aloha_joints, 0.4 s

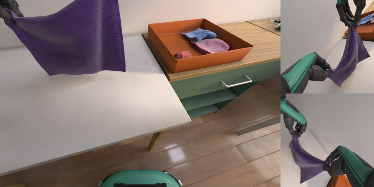R joints 142 25 -79 91 94 -73 34, 542 65 1077, 13 10 -99, 75 64 16, 0, tips 15 40 124, 16 57 125, 4 53 126, -13 48 122, -27 50 109. L joints -8 101 73 126 94 -82 42, 486 254 1026, 17 -3 -99, -98 11 -17, 0, tips 15 -39 126, 22 -54 126, 3 -52 126, -12 -47 122, -28 -49 110. Torso joints 81. Base. Head 0 32. Camera 245 0 1086, 59 0 -80, 0 -100 0
[-0.148, 1.763, 1.273, 2.192, 1.632, -1.423, 0.725, 0.00, 0.015, -0.039, 0.126, 0.022, -0.054, 0.126, 0.003, -0.052, 0.126, -0.012, -0.047, 0.122, -0.028, -0.049, 0.110, 2.484, 0.431, -1.370, 1.596, 1.649, -1.274, 0.597, 0.00, 0.015, 0.040, 0.124, 0.016, 0.057, 0.125, 0.004, 0.053, 0.126, -0.013, 0.048, 0.122, -0.027, 0.050, 0.109, 0.081, 0.000, 0.000, 0.000, -0.001, 0.559]

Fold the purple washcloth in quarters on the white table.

[-0.147, 1.762, 1.273, 2.197, 1.626, -1.418, 0.729, 0.00, 0.020, -0.078, 0.105, 0.019, -0.032, 0.116, 0.005, -0.040, 0.120, -0.012, -0.048, 0.122, -0.028, -0.049, 0.110, 2.484, 0.432, -1.370, 1.596, 1.649, -1.274, 0.598, 0.00, 0.019, 0.074, 0.106, 0.020, 0.037, 0.117, 0.005, 0.041, 0.120, -0.013, 0.048, 0.122, -0.027, 0.050, 0.109, 0.081, 0.000, 0.000, 0.000, -0.001, 0.559]
